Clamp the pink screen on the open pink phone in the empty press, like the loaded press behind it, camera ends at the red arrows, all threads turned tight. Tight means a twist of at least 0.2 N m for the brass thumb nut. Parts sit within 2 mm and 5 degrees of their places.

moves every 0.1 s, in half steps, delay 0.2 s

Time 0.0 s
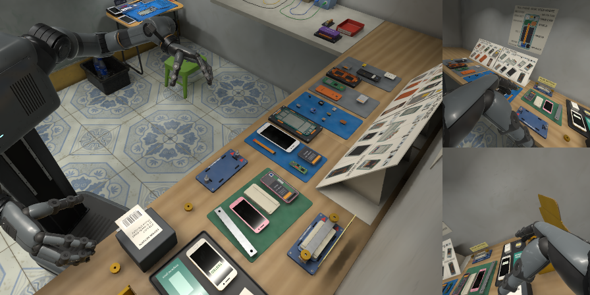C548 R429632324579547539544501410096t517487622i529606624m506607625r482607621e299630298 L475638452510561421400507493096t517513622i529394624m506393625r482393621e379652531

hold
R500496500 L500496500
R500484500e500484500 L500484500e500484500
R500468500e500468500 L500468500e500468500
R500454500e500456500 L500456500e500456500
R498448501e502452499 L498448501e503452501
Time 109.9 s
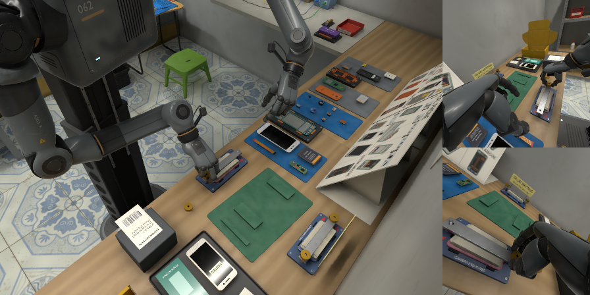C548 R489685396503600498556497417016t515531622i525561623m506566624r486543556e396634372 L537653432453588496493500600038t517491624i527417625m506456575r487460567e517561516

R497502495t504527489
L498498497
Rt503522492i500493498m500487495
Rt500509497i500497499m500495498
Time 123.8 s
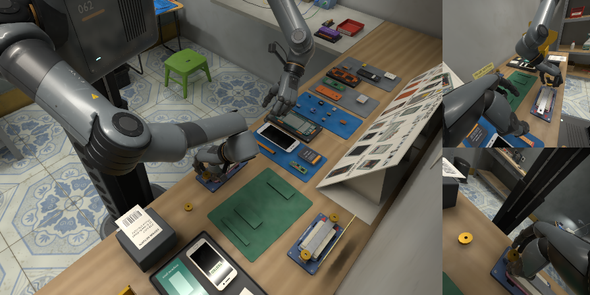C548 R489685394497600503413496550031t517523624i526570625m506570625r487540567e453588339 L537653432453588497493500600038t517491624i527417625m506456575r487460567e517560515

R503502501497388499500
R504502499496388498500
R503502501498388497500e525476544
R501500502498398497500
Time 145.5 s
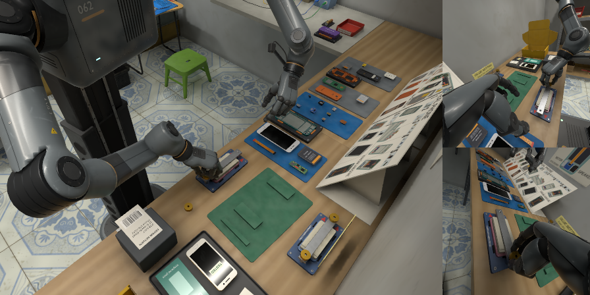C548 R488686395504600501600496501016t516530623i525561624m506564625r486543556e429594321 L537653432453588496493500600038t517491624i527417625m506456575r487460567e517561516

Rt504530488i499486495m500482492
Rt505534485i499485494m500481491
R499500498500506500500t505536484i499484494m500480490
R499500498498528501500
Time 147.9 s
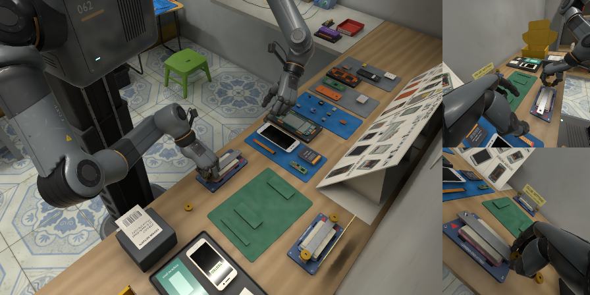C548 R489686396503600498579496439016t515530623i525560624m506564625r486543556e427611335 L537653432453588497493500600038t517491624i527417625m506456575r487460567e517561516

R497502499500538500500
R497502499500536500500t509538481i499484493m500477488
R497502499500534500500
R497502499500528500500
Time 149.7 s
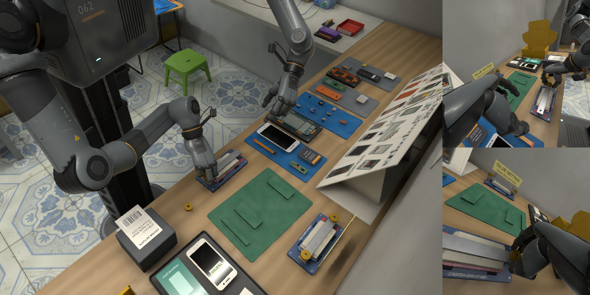C548 R489686395501600497544496410028t515524623i525567624m506571625r487542558e426621347 L537653432453588497493500600038t517491624i527417625m506456575r487460567e517561516

Rt501500500i500501500m500498500r500499505
Ri500499500r500499504
Rr500499503
hold
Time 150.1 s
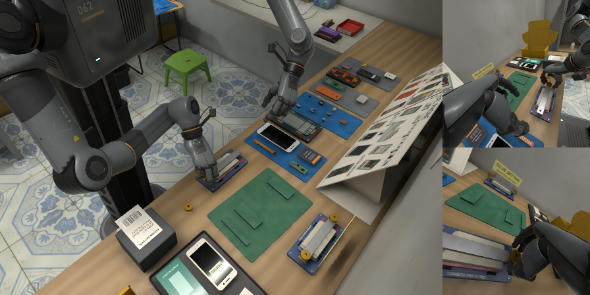C548 R489686395501600497544496410033t516522623i526572624m506572624r487541565e426621347 L537653432453588497493500600038t517491624i527417625m506456575r487460567e517561516

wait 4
R502500499
hold
hold
hold
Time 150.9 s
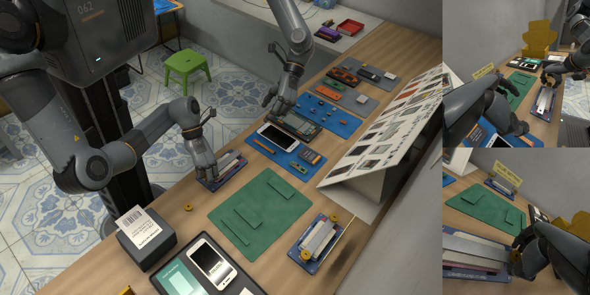C548 R489686395502600497544496410033t517522623i526571624m506571625r487540567e426621347 L537653432453588497493500600038t517491624i527417625m506456575r487460567e517561516

Li500499500m500500501
Lt500505501i501493501m500499512
Lt500513500i501488501m500485534
Lt500518499i502482499m500462545
Lt500516497i502485497m500443534
Li501491498m500458516
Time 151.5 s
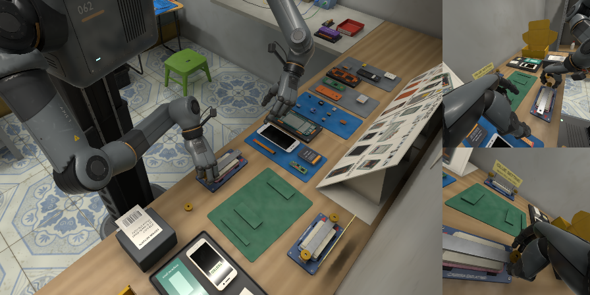C548 R489686395502600497544496410033t517522623i526571624m506571625r487540567e426621347 L537653432453588497493500600055t517500624i528406626m506450601r487460567e517561516

Lt500504499m500474501
Lm500489499
hold
hold
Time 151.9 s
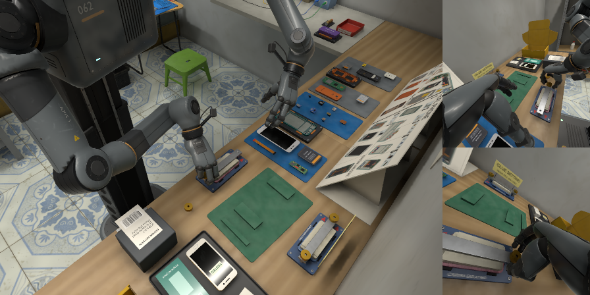C548 R489686395502600497544496410033t517522623i526571624m506571625r487540567e426621347 L537653432453588497493500600096t517513622i529394623m506396625r487460567e517561516

Re490506507 Lm500499500
Re467522520
Re448536533
Re440538543
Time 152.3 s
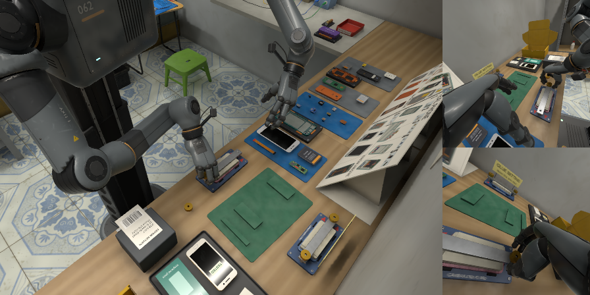C548 R489686395501600497544497410033t517522623i526571624m506571625r487540567e423622349 L537653432453588497493500600096t517513622i529394623m506393625r487460567e517561516

Re441534548
Re444530550
Re445528554
Rt500499500i500501500m500501500e448522559 Lt500498501i500501501m500501500
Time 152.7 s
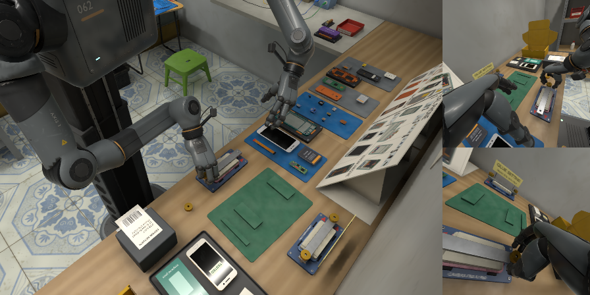C548 R489686395501600497544497410032t517522623i526571624m506571625r487540567e414628356 L537653432453588497493500600096t517513622i529394623m506393625r487460567e517561516

R497490499e465512541 L489502491501498497500t500493502i499507501m500507500
R497474499 L475506481501496494500t500489502i499511501m500512500
R497456495501498497500 L457512466502494492500t500490501i499514501m500512500
R492446488502496496500 L444516453502492489500t500488500i499512500m500512500
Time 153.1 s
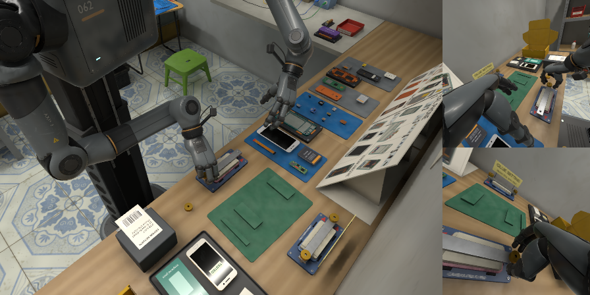C548 R489684395501600497544497410034t517521623i526572624m506572625r487540567e404633367 L536653431454589496492500600093t517508623i529400625m506398625r487460567e517561516

R481452476505492494500 L440516451501492487500t500491500i499511500m500512500
R473466468507490493500e474494476 L447512458501492487500t500490500i499510500m500512500e509490489
R468476464509488492500e445486448 L454510464502492489500t500489500i499510500m500512500e511490485
R468478464510486490500e435482450 L456510464500494490500t500491500i500504500m500505500
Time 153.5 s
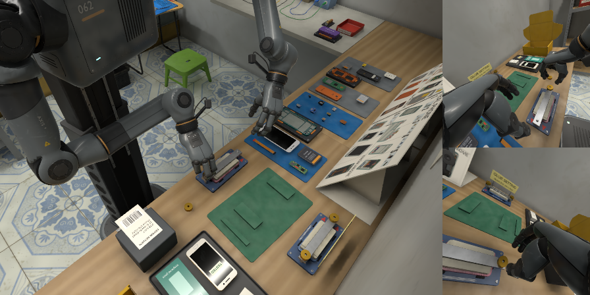C548 R487674392505600500548498412034t517521623i526572624m506572625r487540567e399632363 L525657422461592496486499599063t517494624i527415625m506414625r487460567e517560515

R468478464510486490500 L455512466499494491500t500498500
R468480464510488490500 L455512466500494493500t500497499i500504499m500504499r500500499
R470480463509488489500 L456512467502494492500t500500499i500503500m500503500e486566512
R469480461509488489500 L457512466500494490500t500498500i500501500m500501500
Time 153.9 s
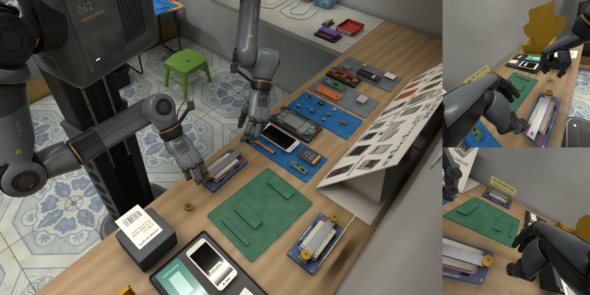C548 R480669384511599508556501417034t517521623i526572624m506572625r487540567e387629353 L516659414468595495482499598048t517486624i526421625m506421625r487460567e519561513

R457474447514482488500 L444518456501492487500t500490499i500504500m500504499r500500499
R444466432516476484500e398390417 L426522441503488483500t500499500i500501500m500501500r500500501
R437460422519474482500e394352415 L418524433502486482500t500501500i500499500m500499500r500500501
R436460420521476481500e406326429 L416522429501486480500t500503500
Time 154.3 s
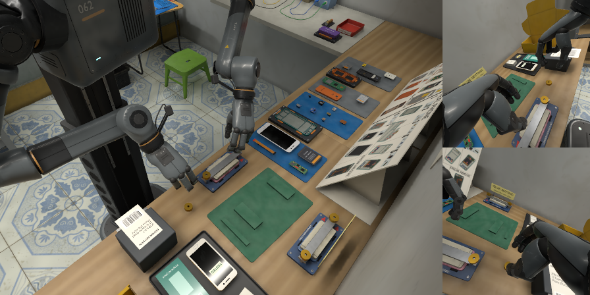C548 R472664375518597519566503425034t517521623i526572624m506572625r487540567e371618341 L504663406475597495477499597038t517480623i526426625m506426624r487460566e516576514

R437460422520474479500e426310449 L416524429501486480500t500501500
R442462429520474479500 L418526433504488481500
R448464438518476483500 L417530435504488481500
R454472447515478487500 L419534439502488482500e444584417
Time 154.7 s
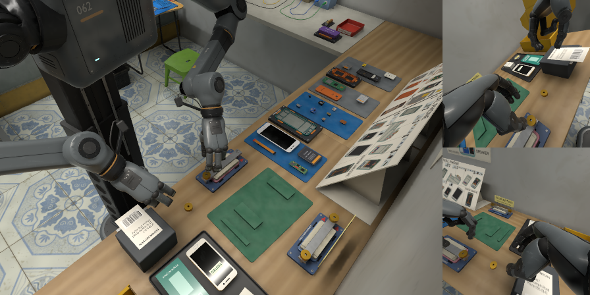C548 R459655358526589536579502439034t517521623i526572624m506572625r487540567e351583326 L487668391489599495467501594042t517482623i526424625m506424624r487460567e508603505

R463482457513484491500 L438546452501492487500
R473490468508492494500 L460558469502496492500
R488496482 L481554486
R497500492501500497500 L495540496499500498500
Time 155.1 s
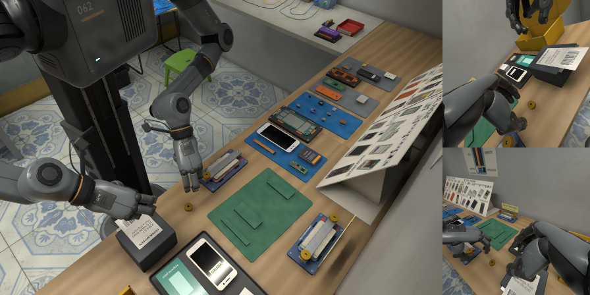C548 R450649349527582550587501451034t517521623i526572624m506572625r487540567e343563330 L473676379500600497460503592042t517482623i526424625m506424624r487460567e497621489

R502500499 L502522503
R500500500500500500500
L500500500
R499500498
